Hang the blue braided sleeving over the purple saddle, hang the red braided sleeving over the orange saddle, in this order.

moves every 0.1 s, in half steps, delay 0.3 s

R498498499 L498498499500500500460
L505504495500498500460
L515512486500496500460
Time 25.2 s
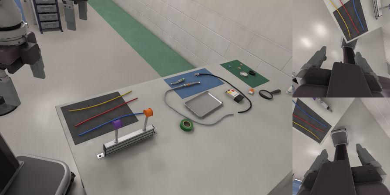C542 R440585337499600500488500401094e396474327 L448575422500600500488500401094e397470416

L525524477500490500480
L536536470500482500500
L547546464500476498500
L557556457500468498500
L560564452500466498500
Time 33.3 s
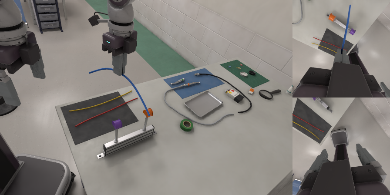C542 R440585337499600500488499401094e396474327 L493588373502600496438498422005e435495394

L504530450500520498500
L503530456500512498500
L500524467500506498500
L499516478500502498500
L499510486
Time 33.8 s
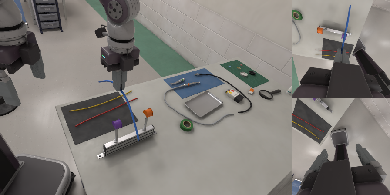C542 R440585337499600500488499401094e396474327 L495594360502600496418499443005e439502386

L499506494
L500502498
hold
hold
hold
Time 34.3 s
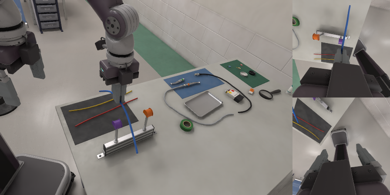C542 R440585337499600500488500401094e396474327 L495599354503600496416500446005e440507383

L496498501
hold
hold
hold
L499510502
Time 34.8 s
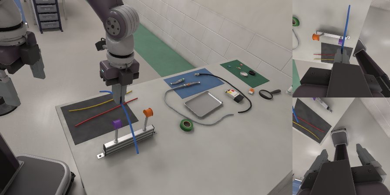C542 R440585337499600500488500401094e396474327 L495599353503600496416500446005e440507382

L499520502
L498530500
L498538500502500501500
L498556500505500503500
L500568500504500501500
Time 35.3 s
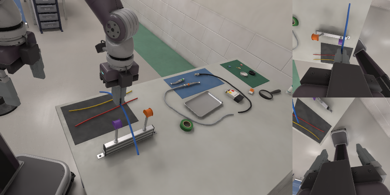C542 R440585337499600500488500401094e396474327 L495602354503600496416500446005e441508382

L499562502502500501500
L499546502
L498532500502500500500
L496524501
L496516501
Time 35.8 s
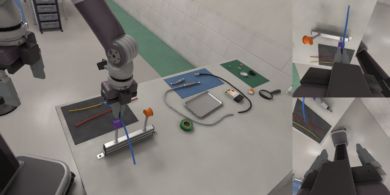C542 R440585337499600500488500401094e396474327 L496617354500600499416499446005e445519379

L498510500
L498506500
L498504500
hold
hold
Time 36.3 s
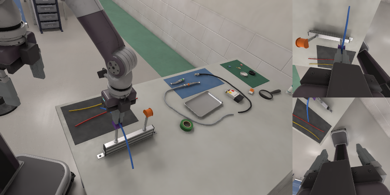C542 R440585337499600500488500401094e396474327 L496624354500600500416500446005e446524378

hold
hold
hold
hold
hold
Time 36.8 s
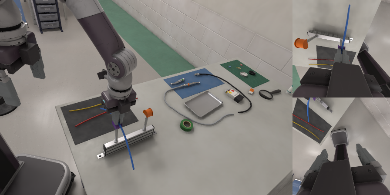C542 R440585337499600500488500401094e396474327 L496625354500600500416500446005e446525378

L498498500500500500537
hold
hold
hold
L497494503
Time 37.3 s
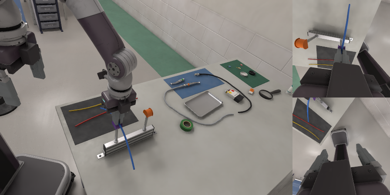C542 R440585337499600500488500401094e396474327 L496625354500600500416500446008e446525378

L497484503
L495472505
L494460510
L492458510
L492468510
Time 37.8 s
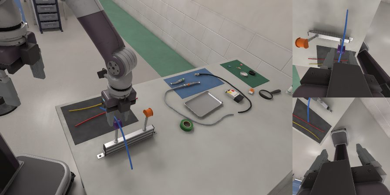C542 R440585337499600500488500401094e396474327 L496623354500600500416500446042e446524378

L496480507
hold
L498496500500502500500
hold
hold
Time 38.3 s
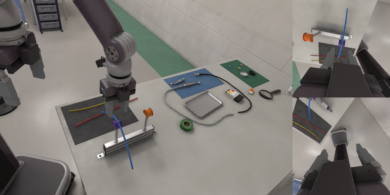C542 R440585337499600500488500401094e396474327 L494615356500600500416500446042e444516380

hold
hold
hold
hold
hold
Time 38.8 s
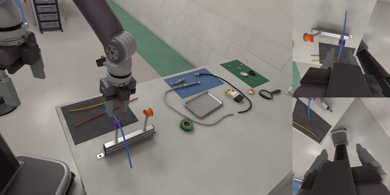C542 R440585337499600500488500401094e396474327 L494615356500600500416500446042e444516380

hold
hold
hold
hold
hold
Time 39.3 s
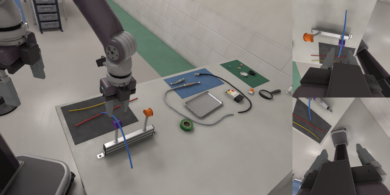C542 R440585337499600500488500401094e396474327 L494615356500600500416500446042e444516380

hold
hold
L496500516500504500500
L493500529500510500500
L490500533500516500500
L488502534500524500500
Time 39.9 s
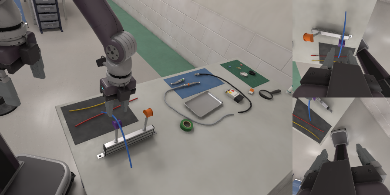C542 R440585337499600500488500401094e396474327 L494615356500600500416500446042e444516380

L490504535500530500500
L491504537500534500500
L489506540500536500500
L487504540500536500500
L488506542500536500500
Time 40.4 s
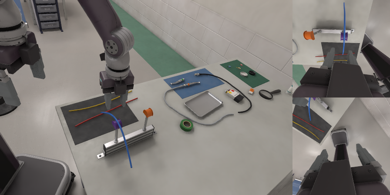C542 R440585337499600500488500401094e396474327 L492616364500600500407500463042e444513385

L490506542502536500500
L488508542502536500500
L488508542500536500500
Re502502500 L488508542500536500500e509492520
L488510542500536500500
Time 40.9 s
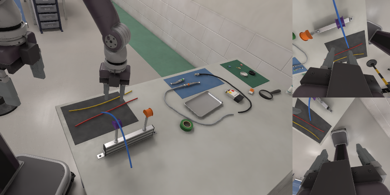C542 R440585337499600500488500401094e396474327 L489618375500600500400500497042e444510391

L488510542500536500500
L488510542502536500500
L489508540502536500500
L490508535500536500500
L490510535500536500500
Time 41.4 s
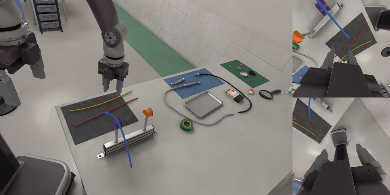C542 R440585337499600500488500401094e396474327 L486621387500600499405500532042e445508397

L490510533502534500500
L491508531502532500500
L492506527500528500500
L492508525500522500500
L491508523500516500500
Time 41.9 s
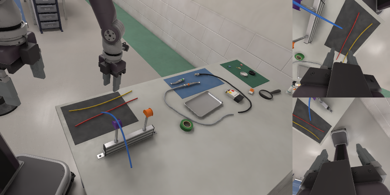C542 R440585337499600500488500401094e396474327 L484624397500600500422500562042e446508403

L493508520500510500500
L494508518
L495506512
L497502505
L498500500
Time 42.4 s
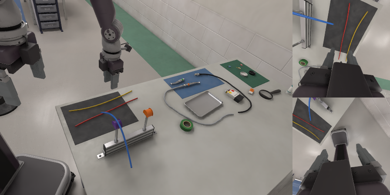C542 R440585337499600500488499401094e396474327 L482627404500600500435500576042e447509407

hold
hold
L496516501
L496536501
L498556500
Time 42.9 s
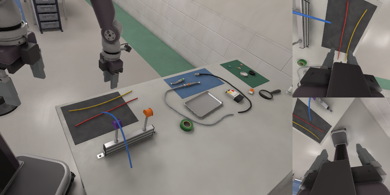C542 R440585337499600500488499401094e396474327 L482628406500600500435500576042e448510408

L498572500
L496588501500502498500
L496596501
L496590501
L498578500
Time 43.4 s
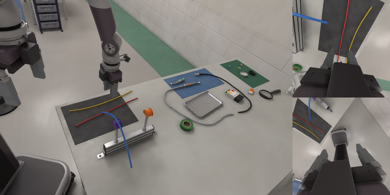C542 R440585337499600500488499401094e396474327 L482643406499600500436500577042e452520408

L498564500
L498550499
L498532499
L500520500
L500512500
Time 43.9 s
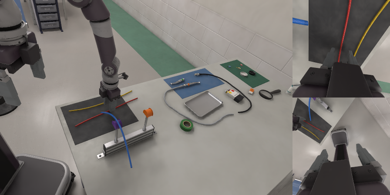C542 R440585337499600500488499401094e395474327 L481665406499600500436500577042e457541407

L498506500
hold
hold
hold
L498498499500500500460
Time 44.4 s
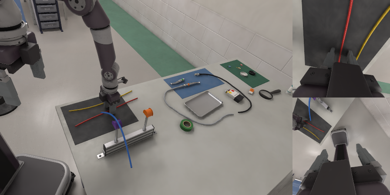C542 R440585337499600500488499401094e396474327 L481670406500600500436500577042e457547407

L498498499500500500460
L500498498500500500476
hold
L498490500
L498476500
L498458500
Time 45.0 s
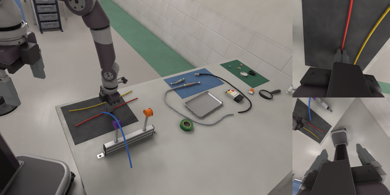C542 R440585337499600500488499401094e396474327 L482670406500600500436500577005e457547407

L500438500
L498422499
L500408498
L501398498500496502500
L501396496500492502500
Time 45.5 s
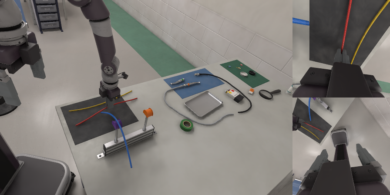C542 R440585337499600500488499401094e396474327 L482661406501600499436501577005e456538407

L502398493500486500500
L504398493498478500500
L508404492496472499500
L510414491496468499500
L510424489496464499500
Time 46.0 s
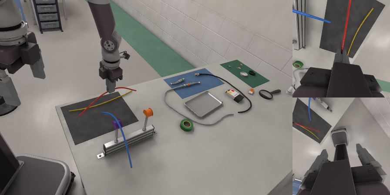C542 R440585337499600500488499401094e396474327 L482634405501600500431501573005e450515407

L512432489493464498500
L513438486493464498500
L515446486494466500500
L518452483494466500500
L520460481491464498500
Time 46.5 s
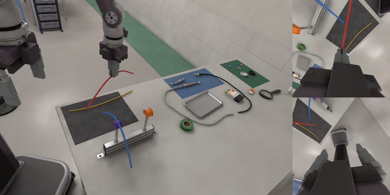C542 R440585337499600500488499401094e396474327 L485612403504600496413506548005e441499408

L522466480491466498500
L523470478491466498500
L523478476492466500500
L527484475492466500500
L530490472492466500500
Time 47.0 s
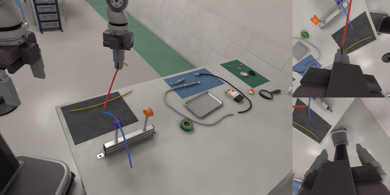C542 R440585337499600500488499401094e396474327 L491599398508599491402510516005e437494408

L530496470492466500500
L533502469491466498500
L537508466492466500500
L542514463492466502500
L547522457493466504500
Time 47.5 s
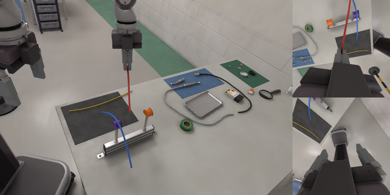C542 R440585337499600500488499401094e396474327 L499596391512598487402509483005e439496405

L550528452495470503500
L550534452496478501500
L546532460498486499500
L535526468498494499500
L525520477498498499500
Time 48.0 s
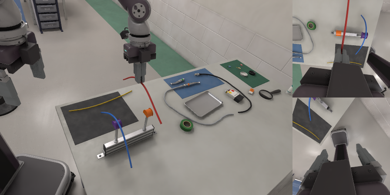C542 R440585337499600500488499401094e396474327 L512601380513598485412504452005e447508400

L516514483
L510508489
L503504495
L500500498
L500498498
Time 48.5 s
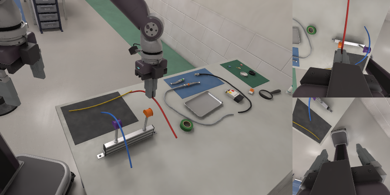C542 R440585337499600500488499401094e395474327 L522608372514598484416503446005e453522396

hold
hold
hold
hold
hold
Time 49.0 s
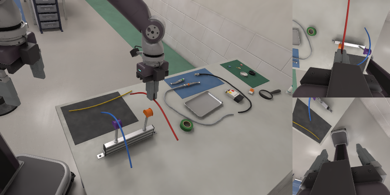C542 R440585337499600500488500401094e395474327 L523609371514598484416503446005e453524395

L496500501
L496512501502500501500
L497526503504498501500
L499540502505498503500
L499546502507500504500
L498540500507500502500
L496532501504500501500
L496522501
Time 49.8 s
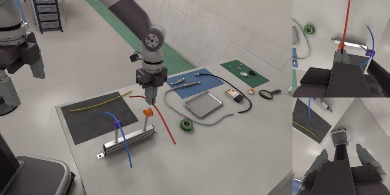C542 R440585337499600500488500401094e395474327 L523616372512598487416503446005e454529394

L498514500
L496510501
L496506501
hold
hold
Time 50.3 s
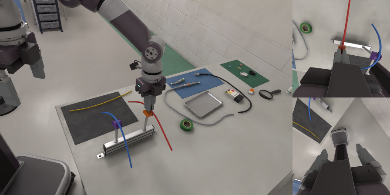C542 R440585337499600500488500401094e395474327 L523624372511599490416503446005e456537393

hold
hold
hold
hold
hold
